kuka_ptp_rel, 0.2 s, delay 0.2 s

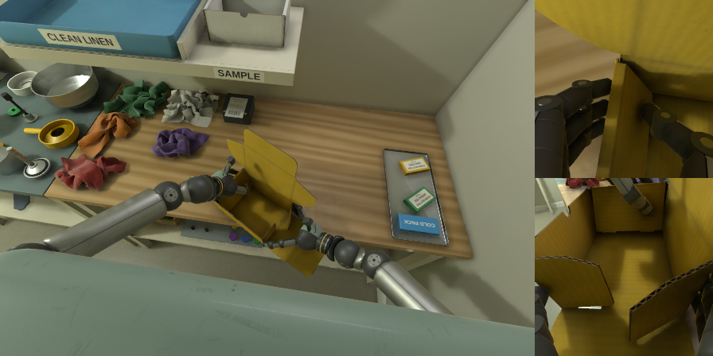R joints -1 28 -41 84 -25 13 97, 414 14 44, 39 87 -31, 91 -41 1, 126, tips 0 -85 140, 23 82 143, 0 78 144, -23 76 145. L joints 9 42 -44 99 -16 -36 138, 539 175 58, 59 -26 -76, -44 -90 -3, 27, tips 0 25 143, 23 -18 145, 0 -20 146, -23 -21 145. Torso joints 902. Base. Head 8 59. Camera 120 10 813, 51 8 -86, 15 -99 0

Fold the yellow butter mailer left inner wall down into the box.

L: PTP_REL {A1 -0.02, A2 0.06, A3 0.07, A4 -0.05, A5 -0.06, A6 0.11, A7 0.02}
L: GRIP(3.8)
L: SET_thumb({thumb_x 0.0, thumb_y -1.3, thumb_z 0.1})
L: SET_index({index_x 0.0, index_y 1.9, index_z -0.1})
L: SET_middle({middle_x 0.0, middle_y 1.1, middle_z 0.2})
L: SET_ring({ring_x 0.0, ring_y 2.4, ring_z 0.1})
